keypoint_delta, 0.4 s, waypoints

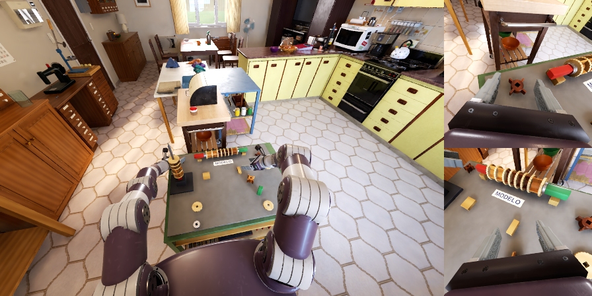R 162 731 592, -55 70 47, 66 1 75, 74. L -299 768 673, 25 50 83, 96 0 -29, 71. Base. Camera 837, 0 71 71, 100 0 0

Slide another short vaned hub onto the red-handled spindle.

R645545544504500509510499503 L509503507494497507492498500 B500500500
